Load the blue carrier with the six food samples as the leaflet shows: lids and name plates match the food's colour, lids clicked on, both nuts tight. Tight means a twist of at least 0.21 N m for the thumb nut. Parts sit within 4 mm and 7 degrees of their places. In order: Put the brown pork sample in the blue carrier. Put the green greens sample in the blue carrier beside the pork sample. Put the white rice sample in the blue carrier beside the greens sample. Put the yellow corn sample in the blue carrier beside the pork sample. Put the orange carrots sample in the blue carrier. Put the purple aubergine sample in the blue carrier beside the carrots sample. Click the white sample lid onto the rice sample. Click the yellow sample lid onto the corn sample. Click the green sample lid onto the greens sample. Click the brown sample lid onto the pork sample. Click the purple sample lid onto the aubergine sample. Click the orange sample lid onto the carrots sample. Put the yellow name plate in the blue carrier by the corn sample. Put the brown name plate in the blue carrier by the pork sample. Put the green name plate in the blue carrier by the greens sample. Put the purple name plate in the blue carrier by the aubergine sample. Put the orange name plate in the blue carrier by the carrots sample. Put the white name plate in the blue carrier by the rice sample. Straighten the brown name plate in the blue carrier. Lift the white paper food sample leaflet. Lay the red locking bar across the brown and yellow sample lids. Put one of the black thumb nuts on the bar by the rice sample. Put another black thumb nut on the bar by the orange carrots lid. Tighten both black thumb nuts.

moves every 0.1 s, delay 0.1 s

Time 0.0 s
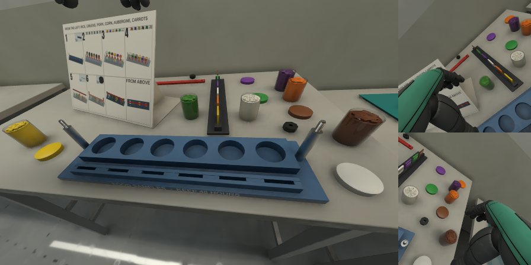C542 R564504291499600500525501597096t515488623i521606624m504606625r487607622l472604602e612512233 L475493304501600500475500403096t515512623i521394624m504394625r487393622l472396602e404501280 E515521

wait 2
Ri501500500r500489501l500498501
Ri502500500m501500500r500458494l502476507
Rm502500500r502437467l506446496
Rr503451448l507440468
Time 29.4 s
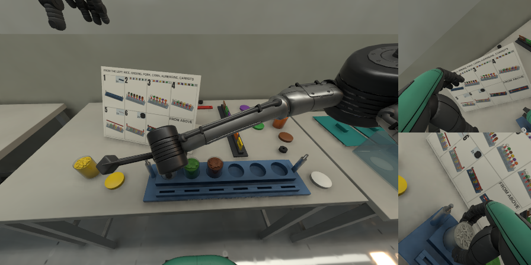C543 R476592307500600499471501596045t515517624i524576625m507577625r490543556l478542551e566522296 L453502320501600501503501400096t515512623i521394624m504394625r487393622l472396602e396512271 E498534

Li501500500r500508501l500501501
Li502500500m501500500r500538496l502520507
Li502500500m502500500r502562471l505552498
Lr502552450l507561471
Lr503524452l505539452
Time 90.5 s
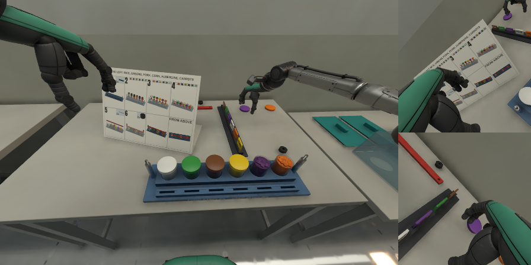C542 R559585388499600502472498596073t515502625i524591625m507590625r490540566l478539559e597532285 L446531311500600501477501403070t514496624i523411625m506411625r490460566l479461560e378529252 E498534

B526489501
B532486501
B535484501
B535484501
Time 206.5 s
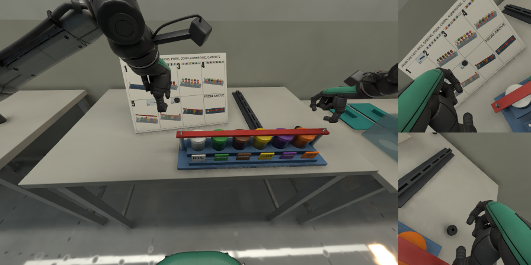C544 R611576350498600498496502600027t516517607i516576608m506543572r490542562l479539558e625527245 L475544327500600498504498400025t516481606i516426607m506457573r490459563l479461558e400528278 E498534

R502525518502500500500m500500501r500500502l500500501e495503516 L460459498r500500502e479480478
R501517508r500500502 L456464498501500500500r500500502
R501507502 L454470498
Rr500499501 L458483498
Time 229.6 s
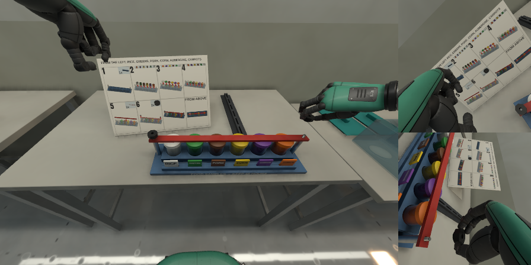C544 R584560328506583556406485532021t516529624i524565626m506565625r490543556l478542551e628541219 L446525327500600501504501400025t516481606i516426607m506457574r490459566l478461559e386524265 E498534

hold
hold
hold
hold
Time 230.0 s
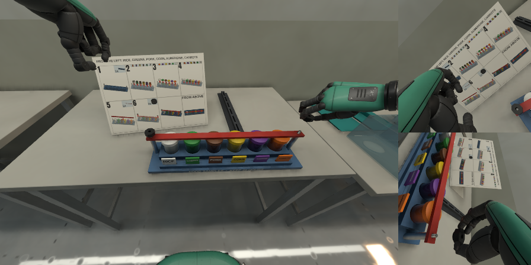C544 R584560328506583555406485532021t516529624i524566626m506564625r490543556l478542551e628541217 L446526326500600500504500400025t516481606i516426607m506457574r490459566l478461559e386524263 E498535

hold
hold
hold
R499514500501500499500
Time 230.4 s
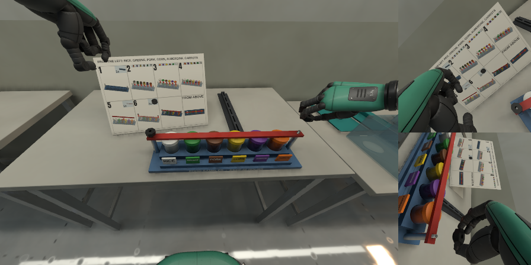C544 R584560328506583556406485532021t516529624i524566626m506564625r490543556l478542551e628541218 L446525326500600500504500400025t516481606i516426607m506457574r490459566l478461559e386524264 E498534

R498525498503500498500
R499520498
R500507499501500499500
R500500500
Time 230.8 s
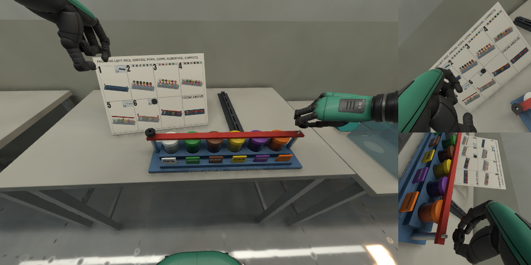C544 R584567328507581558406486532021t516529624i524566626m506564625r490543556l478542551e627542216 L446525326500600500504500400025t516481606i516426607m506457574r490459566l478461559e386524264 E498534

hold
hold
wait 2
R500499499t501515495i498488496
hold
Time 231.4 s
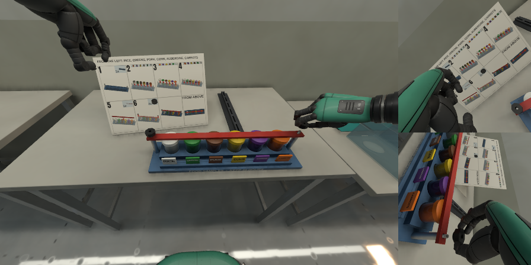C544 R584567328508581558406487532021t516529624i524565626m506564625r490543556l478542551e627542216 L446525326500600500504500400025t516481606i516426607m506457574r490459566l478461559e386524264 E498534

hold
hold
R500503499501500499500
R500506498502500498500
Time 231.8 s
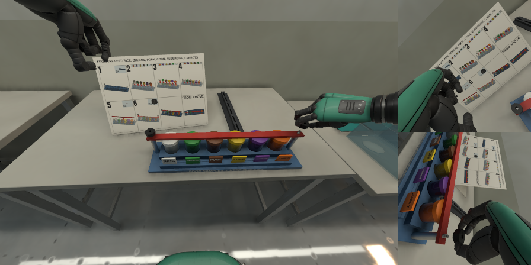C544 R584567327508581558406487532021t515528624i524565625m506564625r490543556l478542551e627542215 L446525326500600500504500400025t516481606i516426607m506457574r490459566l478461559e386524264 E498534

R500507498
R500506499
R500506500
R500506500
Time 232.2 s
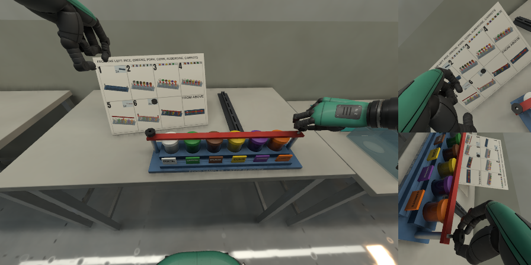C544 R584570327509580559406488532021t515528624i524565625m506564625r490543556l478542551e627542214 L446525326500600500504500400025t516481606i516426607m506457574r490459566l478461559e386524264 E498534

R500505499
R500506499
Rt505516496i498490497
hold
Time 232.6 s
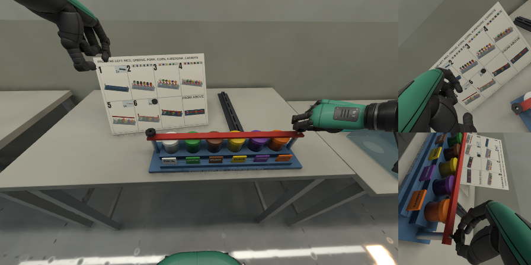C544 R584571327509580560406487532021t512529624i523565625m506565626r490543556l478542551e627542214 L446525326500600500504500400025t516481606i516426607m506457574r490459566l478461559e387524264 E498534

hold
R500501500
R500497500t508515496
R500496500
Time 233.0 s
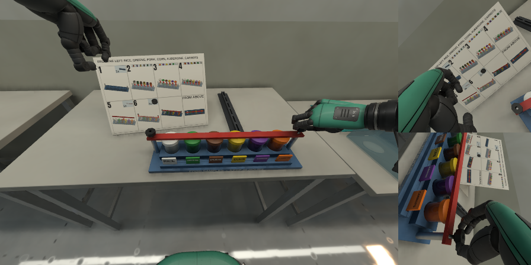C544 R584571327509580559406488532021t513528624i523565625m506564625r490543556l478542551e627542214 L446525326500600500504500400025t516481606i516426607m506457574r490459566l478461559e386524264 E498534

R499495500
R499496500t502516496m500495498
hold
hold
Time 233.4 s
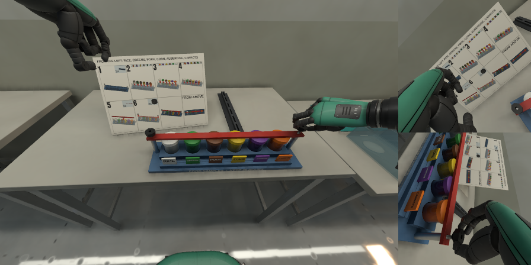C544 R583569327509580559406488532021t518528624i523565625m506563625r490543556l478542551e627542214 L446525326500600500504500400025t516481606i516426607m506457574r490459566l478461559e386524264 E498534

Rt500516495
hold
R501499499500500497500
R501499499501500495500
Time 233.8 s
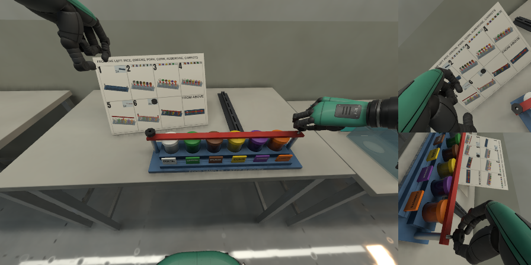C544 R584569327510580559406489532021t516528624i523565625m506564625r490543556l478542551e627542214 L446525326500600500504500400025t516481606i516426607m506457574r490459566l478461559e386524264 E498534

R500500499
R500502499
R500503500
R500503500
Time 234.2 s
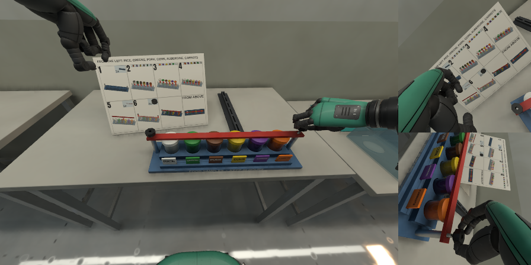C544 R584569327513579560405492531021t516528624i523565625m506564625r490543556l478542551e627542214 L446525326500600500504500400025t516481606i516426607m506457574r490459566l478461559e386524264 E498534

R500502499
hold
R500501499
R500501499t500516496
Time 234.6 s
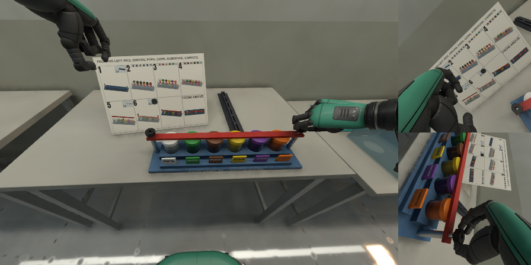C544 R584570327513579560405492531021t516528624i523565625m506564625r490543556l478542551e627542214 L446525326500600500504500400025t516481606i516426607m506457574r490459566l478461559e386524264 E498534

R500501500
R500501500
hold
hold
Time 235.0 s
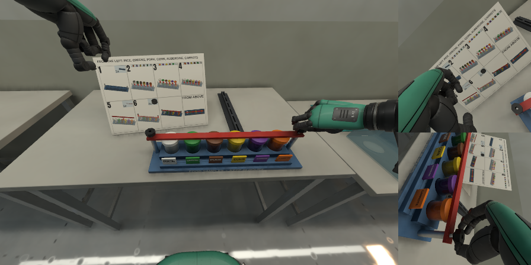C544 R584571326513579560405492531021t515528624i523565625m506564626r490543556l478542551e627542214 L446525326500600500504500400025t516481606i516426607m506457574r490459566l478461559e386524264 E498534

hold
R500500500502500501500
R500501499503500502500
R500502499503500502500
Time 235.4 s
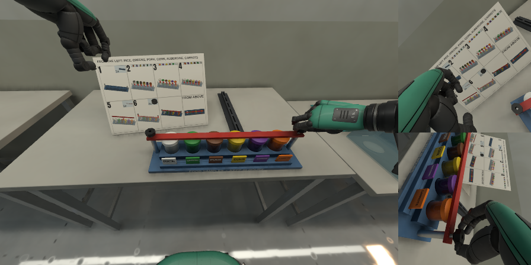C544 R584571326512578561406490531021t514528624i523565625m506564626r490543556l478542551e627542212 L446525326500600500504500400025t516481606i516426607m506457574r490459566l478461559e386524264 E498534

R500503500503500502500
R500503500
R500502500t503516496
hold
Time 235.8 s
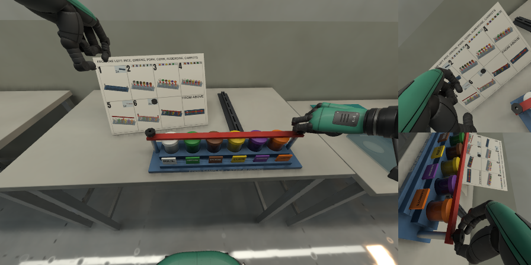C544 R584572326510577564406487531021t515528624i523565625m506564625r490543556l478542551e627543211 L446525326500600500504500400025t516481606i516426607m506457574r490459566l478461559e386524264 E498534

hold
Rt501508498i499495499m500497499 L509507499500492500500t500502500i500498500
R500500501t499500500i500500501m500500501 L518515498500484500500e510494511
Rt500499500i500501500m500501500e500504501 L525526498500477500500t500501500e512486511
R501498501499499500500t500499500i500502500m500502500 L525534498500472500500e515480512
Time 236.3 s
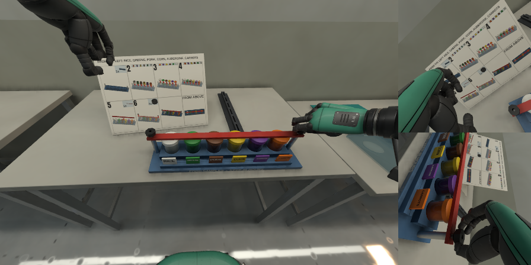C544 R584572326510577563406487531022t514527625i523565626m506564626r490543556l478542551e627543211 L449528326500600500514500401027t516482606i516424607m506457574r490459566l478461559e388523266 E498534

R501490501498498500500t500498500m500504500 L523541498500470500500
R501482501495495501500t500498500i500503500m500504500 L519542498500469500500
R501484502487488501500t500493500i500508500m500509500r500500503l500498502 L514545498500469501500
R502488504480481501500t501492500i500508500m500509500r500499504l501497503 L510544499500470501500
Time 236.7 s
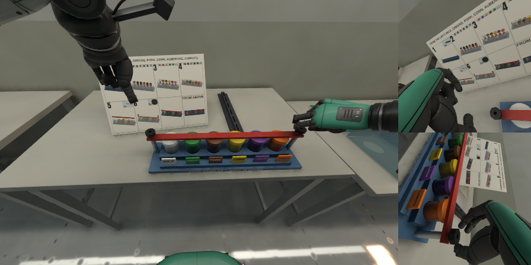C544 R584568326506580559404488527029t514524625i523569626m506568626r490543556l478542551e627542217 L459547325500600500558500419028t516483606i516424607m506457574r490459566l478461559e398521276 E498534

R501492505475477500500r500498507l501498505e503485530 L506541500500474500500e520454500
R500493505474476498500e496472561 L503532500501479500500e518451497
R501492506474475495500r500500504e489467565 L498516499501486500500e512473498
R498494507475476493500r500500502l500500502e482469565 L499507499
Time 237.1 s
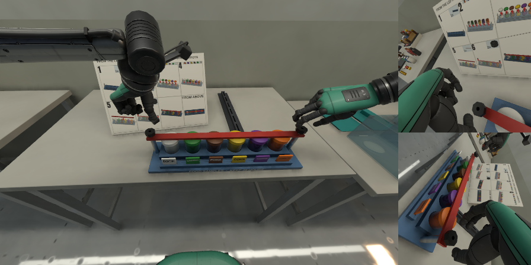C544 R584564327493595529400493497043t515517625i523576626m506576626r490540563l479539556e626530240 L462562325499600501582501443028t516483606i516424607m506457574r490459566l478461559e405508276 E498534

R497496506479479492500r500500502
R497496505483482492500l500500502
R499499502489489495500r500500501
Rl500500501
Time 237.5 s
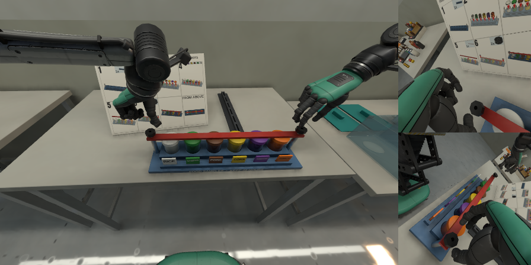C544 R584563328498600501405499470044t515517625i523576626m506576626r490541565l478539558e619523258 L462563325500600500583500445028t516483606i516424607m506457574r490459566l478461559e405508276 E498534

R501500499
hold
hold
hold
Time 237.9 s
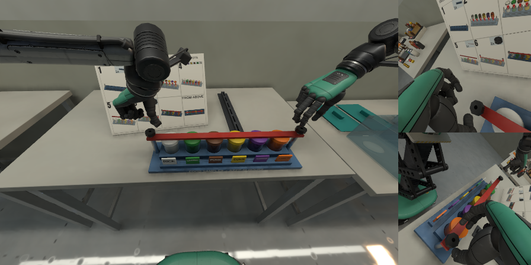C544 R584563328499600499405499469044t515517625i523576626m506576626r490541566l478539559e619523259 L462563325500600500583500444028t516483606i516424607m506457574r490459566l478461559e405508276 E498534

hold
R500501500
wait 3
Lt500501501i500499502m500500501
Lt501505508i500493510m499499512
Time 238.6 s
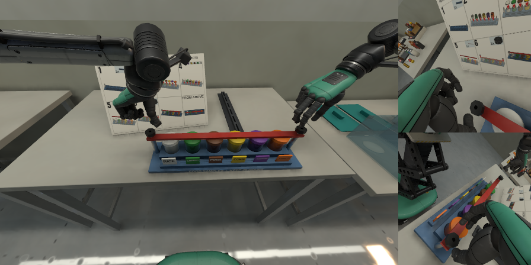C544 R584563328499600499405499469044t515517625i523576626m506576626r490541566l478539559e619523259 L462563325500600500583500444028t516483607i516423608m506457574r490459566l478461559e405508276 E498534

Lt503514515i502482516m498486534
Lt498523515i504478514m499463546
Lt499523508i507481506m501443536
Lt498514501m502454515
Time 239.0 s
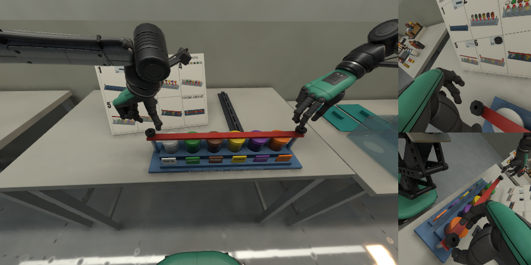C544 R584563328499600499405499469044t515517625i523576626m506576626r490541566l478539559e619523259 L462563325500600500583500444082t516506624i520397625m505421624r490459566l478461559e405508276 E498534

Lt499506499i503497499m501473501
hold
hold
Lm500499500
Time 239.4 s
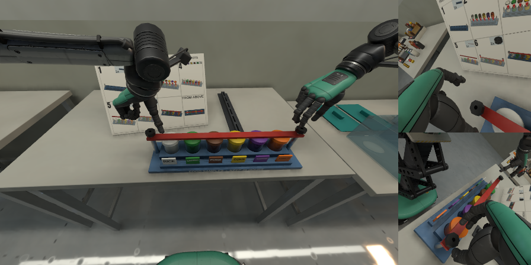C544 R584563328499600499405499469044t515517625i523576626m506576626r490541566l478539559e619523259 L462563325500600500583500444096t515512623i523397625m506394625r490459566l478461559e405508276 E498534

R500503500 L500501500500499500500t500495501i500504500m500507500
R500509499501501500500 L500503500t500489501i500510500m500512500e501496499
R500515499 L500505499t500488501m500512500e502495499
R501518499 L500505499500499499500t500487500i501506498m500513500e502494498
R500517500t500506500i500493500m500494500 L501504499t500488500i501507499m500512500e503495499
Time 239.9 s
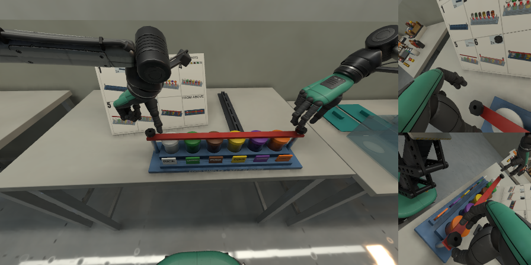C544 R584568328499600500405499470044t515517625i523576626m506576626r490541566l478539559e619525258 L462564325500600500584500445078t515500624i523408626m506406625r490459566l478461559e406506276 E498534

R500512500t500512500i500488500m500488500 L500505500t500488500i500512500m500512500e503495499
R500506500t500512500i500486500m500487500 L500508500t500488500i500513500m500511500e503494499
Rt500512500i500493500 L499515499t500496500i500502500m500502500e502497500
Rt500502499i500496499m500499499 L500516499t501488499i500504500m500505499r500500498l501500498e502501502
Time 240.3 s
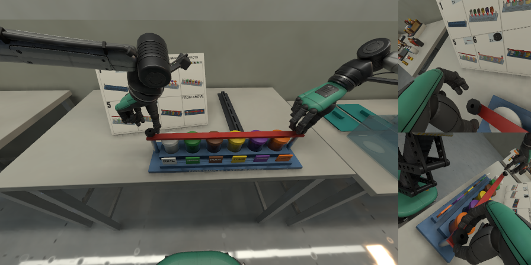C544 R584572328499600500405499470025t515525625i524566627m506566626r490541566l478539559e620526258 L462567325501600500584499446049t515485624i524421625m506422625r490459566l478461559e407504276 E498534

Rt501514496i499492497m500494497r500500499l501500499 L500512500t500499500i500505500m500504500r500501500l501500500
Rt503526490i498486495m500488494r500500497l501501498 L500506501t500495500i500511500m500510500
R500501500t504533487i497483494m500484493l501501497 L500502500t500492500i500512500m500511501l500500501
R500501500500507500500i497483494r500500497 L500501500t500490500i500512500m500511500r500500501
